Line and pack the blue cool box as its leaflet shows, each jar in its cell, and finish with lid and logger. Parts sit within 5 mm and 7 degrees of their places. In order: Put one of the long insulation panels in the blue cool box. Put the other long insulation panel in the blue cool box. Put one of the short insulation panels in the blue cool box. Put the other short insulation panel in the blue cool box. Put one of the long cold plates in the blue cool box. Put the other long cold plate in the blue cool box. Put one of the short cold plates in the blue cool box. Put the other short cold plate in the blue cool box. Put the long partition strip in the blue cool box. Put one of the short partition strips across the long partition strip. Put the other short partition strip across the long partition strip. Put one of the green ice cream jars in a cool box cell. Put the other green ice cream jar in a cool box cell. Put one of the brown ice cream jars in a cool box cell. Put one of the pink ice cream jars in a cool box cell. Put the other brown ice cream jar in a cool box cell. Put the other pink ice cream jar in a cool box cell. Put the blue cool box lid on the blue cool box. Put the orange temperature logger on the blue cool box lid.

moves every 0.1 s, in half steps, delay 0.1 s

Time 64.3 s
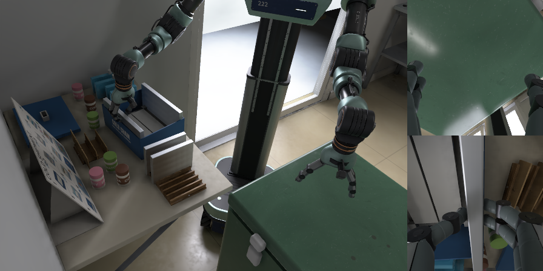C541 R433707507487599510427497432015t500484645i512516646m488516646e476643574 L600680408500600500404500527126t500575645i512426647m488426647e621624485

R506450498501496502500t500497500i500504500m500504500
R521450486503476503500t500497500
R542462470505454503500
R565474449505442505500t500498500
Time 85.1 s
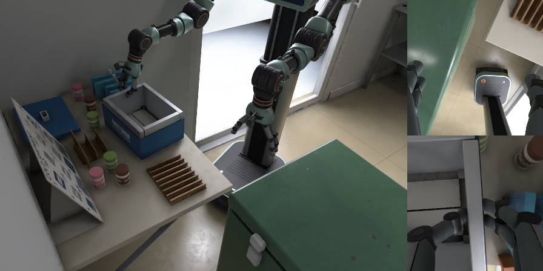C541 R430707547473594480434497575013t500485645i512514647m488515646e500645618 L552681452500600500418500558126t500575645i512426647m488426647e599625518

R503492503t500498500i500502500m500502500
R503470503t500497500i500503500m500503500
R501448504500496500500t500496500i500504500m500504500
R493448519503478497500t500495500i500505500m500504500
R484464540509456495500t500498500i500503500m500502500
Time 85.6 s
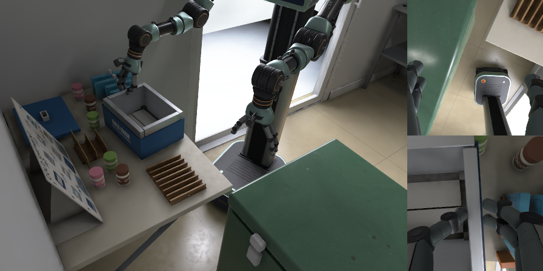C541 R430701548473594479433497574019t500481645i512517647m488518646e499646619 L552681452500600500418500558126t500575645i512426647m488426647e599625518

R472480559514442496500i500501500
R465492571515438496500
R457502588516438498500
R454508597516438500500
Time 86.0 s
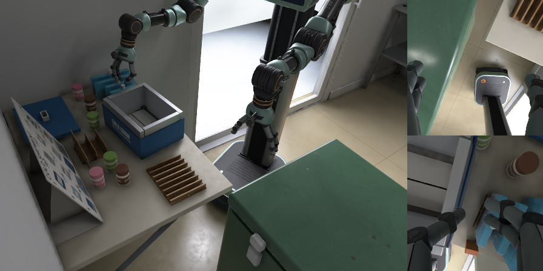C541 R424697559484597480410494543024t500479645i512520647m488520646e491642627 L552681452500600500418500558126t500575645i512426647m488426647e599625518

R457512596517438502500
R463510585516438504500
R465510580514438507500
R468508573512442507500
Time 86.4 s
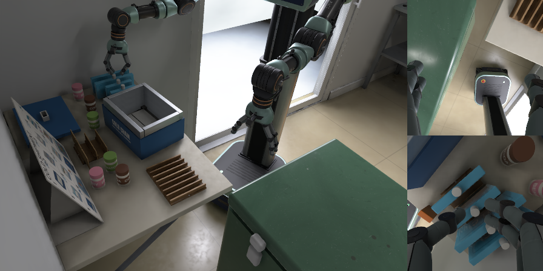C541 R414699578491598485400490498024t500479645i512520647m488520646e484637635 L552680453500600500418500558126t500575645i512426647m488426647e599625518

R476506556510454506500
R485504537507470504500
R496500518503486503500
hold
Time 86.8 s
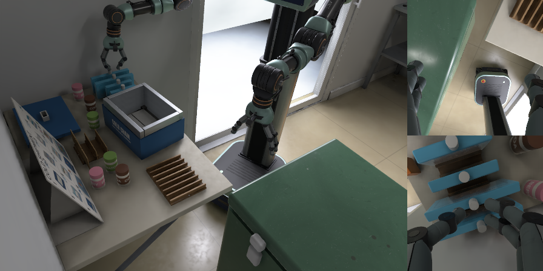C541 R408702591491599489407488464024t500479645i512520647m488520646e481634640 L552680453500600500418500558126t500575645i512426647m488426647e599625518

hold
hold
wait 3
R504496501
hold
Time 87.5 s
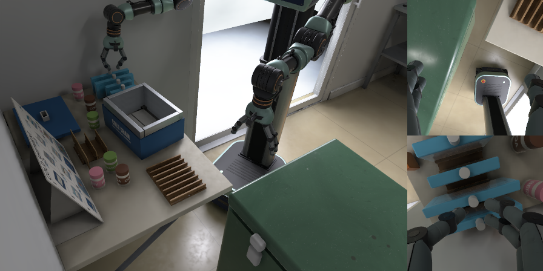C541 R408702591491599489408487463024t500479645i512520647m488520646e481634640 L552680453500600500418500558126t500575645i512426647m488426647e599625518

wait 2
R502514501502498501500
R502530501
R504534499
R504530499
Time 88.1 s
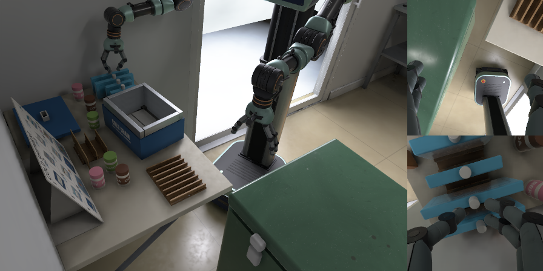C541 R408705591490599490408487462024t500479645i512520647m488520646e481634639 L552680453500600500418500558126t500575645i512426647m488426647e599625518

R504526499
R504522501t500503500i500496500m500496500
R504514501t500504500i500495500
R502506501i500495500m500496500
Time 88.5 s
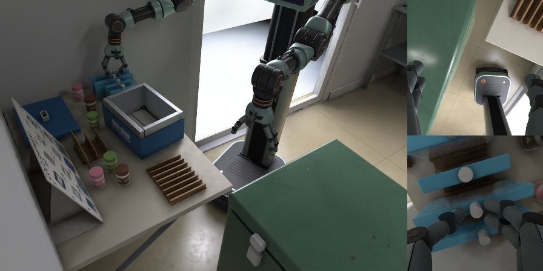C541 R408712591490599490408487462023t500479645i512520647m488519646e482635635 L552681452500600500418500558126t500575645i512426647m488426647e599625518

R502500501t500504500i500495500m500495500
Rt500504500i500495500
Ri500495500m500496500
Rt500504501i500494500m500495500
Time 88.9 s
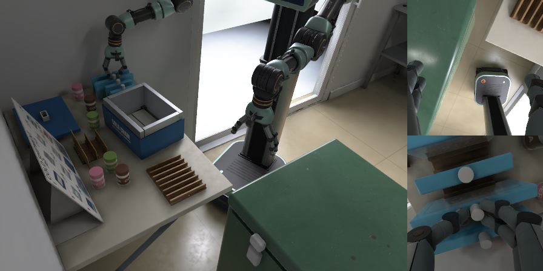C541 R408713591490599490408487462012t500484645i512514647m488514646e482635635 L552681453500600500418500558126t500575645i512426647m488426647e599625518

Rt500504500i500499499m500495500
Rt500502499i500497498m500498499
Rt500508496i500493497m500494497
Rt500511494i500489495m500491495
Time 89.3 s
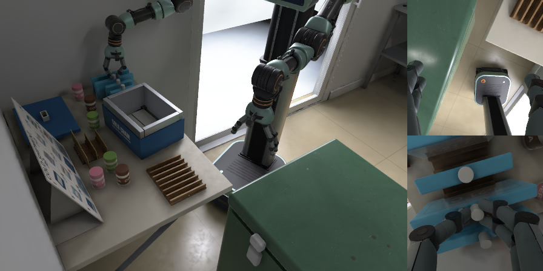C541 R408713591490599490408487462008t500486646i512512647m488512647e482635635 L552681453500600500418500558126t500575645i512426647m488426647e599625518

Rt500509496i500492497m500493497
Rt500509496i500492497m500493497
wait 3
R502494501
hold
hold
R504470501
R504442501
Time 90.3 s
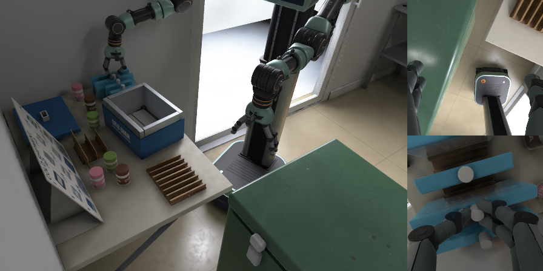C541 R408713591490599491408488462006t500487645i512510646m488511646e482635635 L552681453500600500418500558126t500575645i512426647m488426647e599625518

R502412501
R506394500t500511496i500491497m500492497
R512384493t500512495m500490497
R524392481500498500500t500513494i500489496m500489496
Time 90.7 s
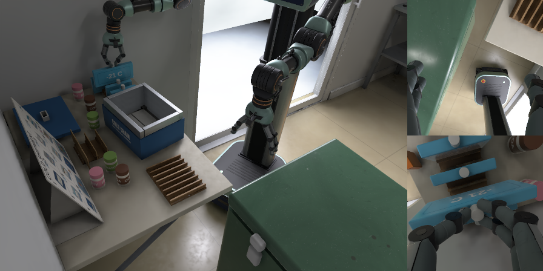C541 R408694591490599490408487462006t500487645i512510646m488511646e480634642 L552680453500600500418500558126t500575645i512426647m488426647e599625518

R531412469500482500500
R539432461499466498500
R546452455499452498500
R551464449498444499500
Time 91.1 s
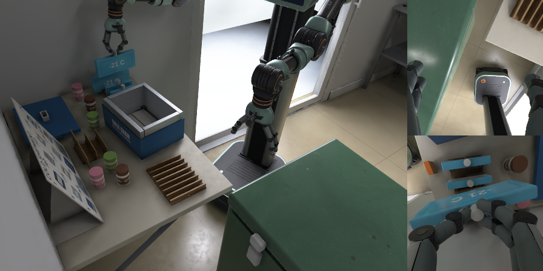C541 R415677584492599489416487447005t500488645i512510647m488511646e479632644 L552681453500600500418500558126t500575645i512426647m488426647e599625518

R556476446497442497500
R562480438499442496500
R565486433499440496500
R565490433499442498500
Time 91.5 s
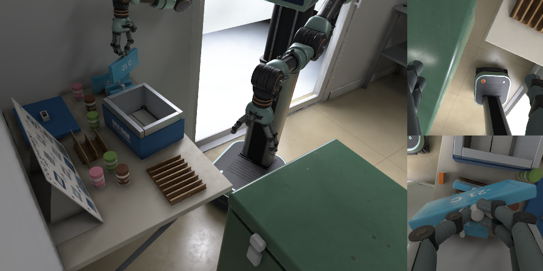C541 R427673571500599486446488417005t500488645i512510647m488511646e481634637 L552680453500600500418500558126t500575645i512426647m488426647e599625518

R565492433499442498500
R565494435499442498500
R567494432499442496500
R570492429499442496500
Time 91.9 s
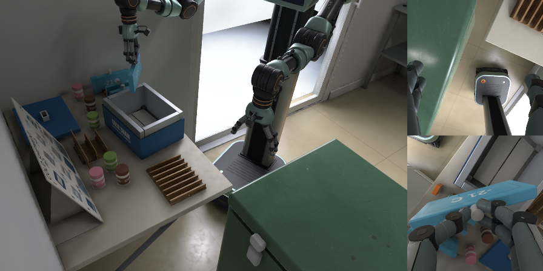C541 R441673557507599487486488402005t500488645i512510647m488511646e487637623 L552681452500600500418500558126t500575645i512426647m488426647e599625518

R570494429499446498500
R573498426499446498500
R563504435501446498500
R551508449502448499500
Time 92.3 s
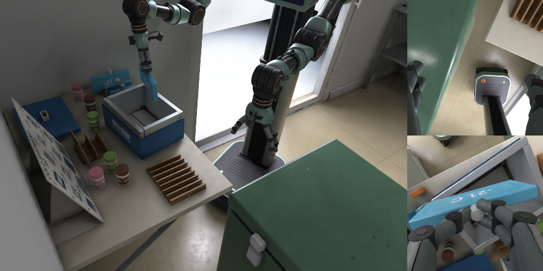C541 R455673541514599492526488404005t500488645i512510647m488511646e495637608 L552681452500600500418500558126t500575645i512426647m488426647e599625518

R534514466500460500500
R521516484499476498500
R508510498499490498500
R502500501
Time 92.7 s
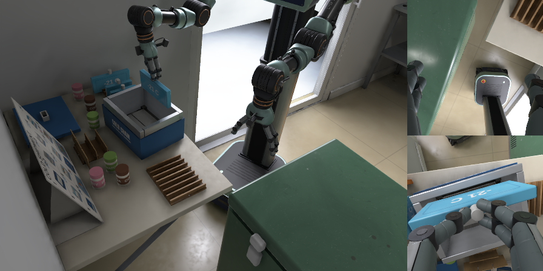C541 R462677535517599497549489414005t500488645i512510647m488511646e500635599 L552681452500600500418500558126t500575645i512426647m488426647e599625518

hold
hold
hold
hold
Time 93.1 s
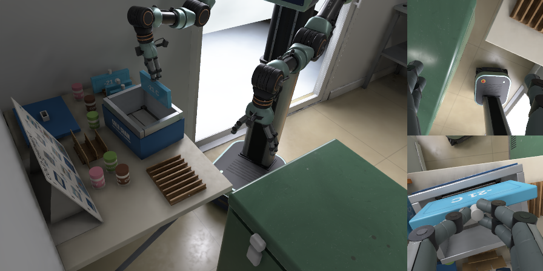C541 R462677535517599496550488414005t500488645i512510647m488511646e500635599 L552681452500600500418500558126t500575645i512426647m488426647e599625518

hold
R501498504
hold
hold
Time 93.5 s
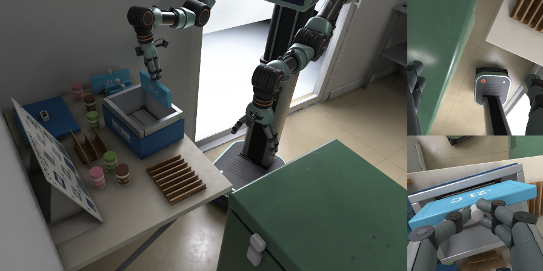C541 R462677535517599496549488414005t500488645i512510647m488511646e500635599 L552681452500600500418500558126t500575645i512426647m488426647e599625518

hold
R501510502502498499500
R501528502501496498500
R503546503
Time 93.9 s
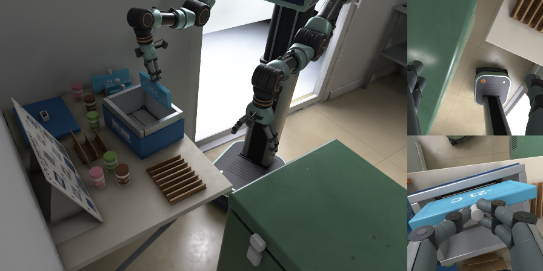C541 R461679535517598497550489414005t500488645i512510647m488511646e500635599 L552681452500600500418500558126t500575645i512426647m488426647e599625518

R503560503
R505568505
R505568505
R505558505
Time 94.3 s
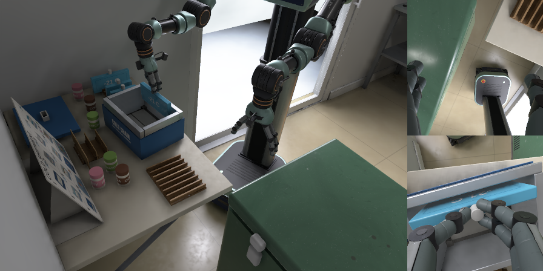C541 R462693535518598497551488415005t500488645i512510647m488511646e501636599 L552681452500600500418500558126t500575645i512426647m488426647e599625518

R505544503
R505534503
R503524503
R503520503
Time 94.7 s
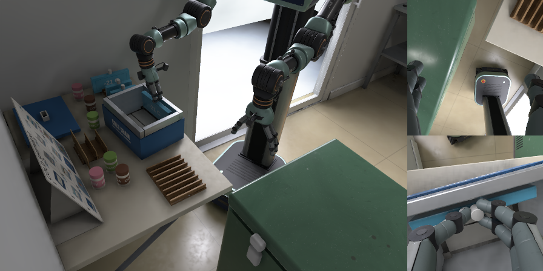C541 R462703535518598497551488415005t500488645i512510647m488511646e502637599 L552681452500600500418500558126t500575645i512426647m488426647e599625518

R503514503
R502510501
R502508501
R502504501
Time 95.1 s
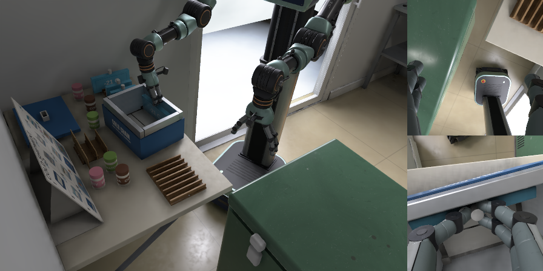C541 R462707535518598497551488415005t500488645i512510647m488511646e502636599 L552681452500600500418500558126t500575645i512426647m488426647e599625518

hold
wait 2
R503498503t500507497i500495498m500495498
Rt500499500i500499500m500499500
Rt500498500i500502500m500502500
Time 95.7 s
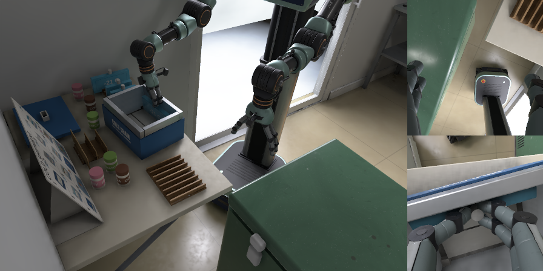C541 R462708535518598497551488415006t500488645i512510647m488511646e502636598 L552681452500600500418500558126t500575645i512426647m488426647e599625518

R501492504t500497500i500503500m500503500
R501476504t500497500i500504500m500504500
R499460504500502500500t500494500i500509500m500507500
R491462513499512502500t500495500m500507500
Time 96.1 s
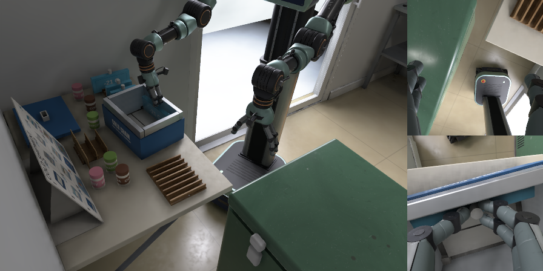C541 R462706535518598497551488415012t500484645i512513647m488514647e502636599 L552681452500600500418500558126t500575645i512426647m488426647e599625518

R477472523496524507500i500506500m500505500
R460478538494528510500i500502500
R446474554492528510500
R445474566493524506500
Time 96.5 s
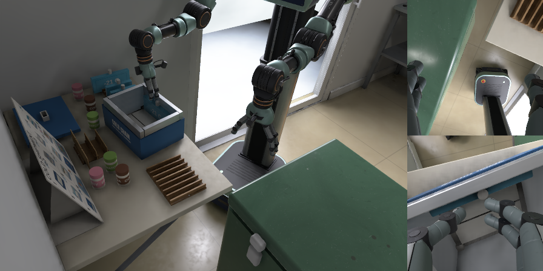C541 R457700539512599492539488409023t500479645i512520647m488520647e501640605 L552681452500600500418500558126t500575645i512426647m488426647e599625518

R451476579499522502500
R464478582504520499500
R478480578505518497500
R488484565505514497500
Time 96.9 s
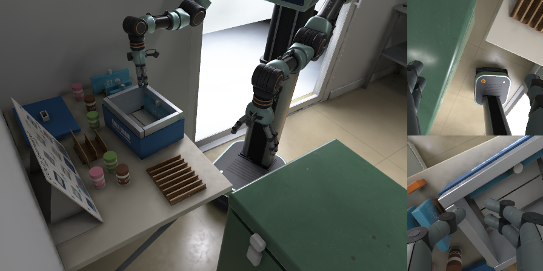C541 R446695555508599489523487404024t500479645i512520647m488520647e495643620 L552681453500600500418500558126t500575645i512426647m488426647e599625518

R495488545505510497500
R501492520503506497500
hold
hold
